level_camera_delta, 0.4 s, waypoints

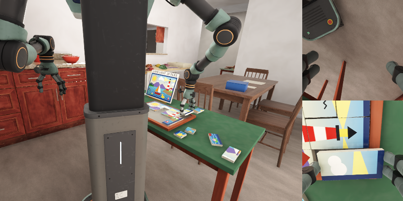R 249 372 942, -1 100 0, 70 0 71, 92, tips 0 -57 145, 12 52 146, -12 52 146. L -505 236 788, 0 100 0, -99 0 13, 103, tips 0 61 145, 12 -59 147, -12 -59 147. Base. Camera 422, 2 32 95, 100 -5 0

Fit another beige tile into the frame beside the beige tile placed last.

R506503496500503500485t500510501i500492500m500492500 L500500500500500500501t500500500i500500500m500500500 B500500500
